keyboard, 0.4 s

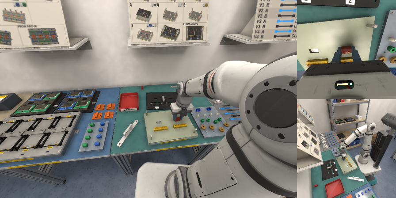R 177 498 362, 0 100 0, 99 0 15, 31. Base. Camera 549, 0 68 73, 100 0 0

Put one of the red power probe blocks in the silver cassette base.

> f6 x31
